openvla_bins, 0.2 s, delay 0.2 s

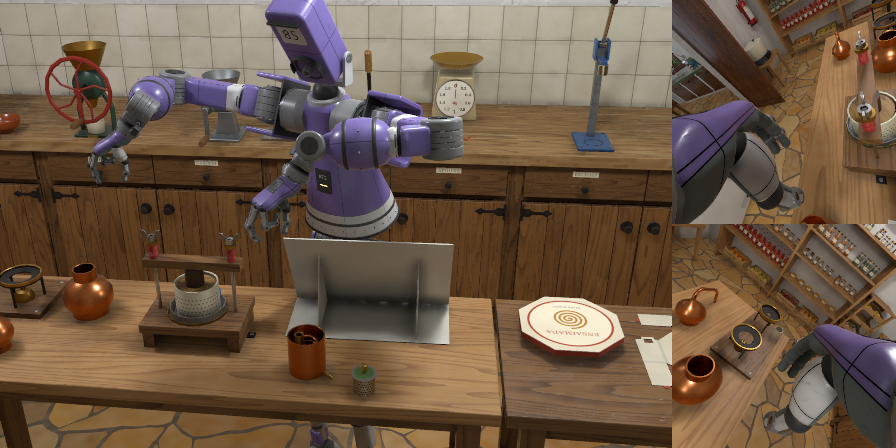R -606 -125 2115, 1 89 45, -100 -1 3, 54, tips 15 12 124, 24 81 126, 6 81 125, -10 40 66. L -151 20 1797, 1 90 43, 88 -21 43, 53, tips 15 -13 124, 24 -81 125, 6 -81 125, -10 -40 66. Base. Camera 1959, -2 -90 -43

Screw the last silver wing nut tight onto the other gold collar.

128 128 128 128 128 128 142 128 128 128 128 128 128 128 128 128 128 128 128 132 129 125 128 128 128 142 128 128 128 128 128 128 128 128 128 128 128 128 128 128 128
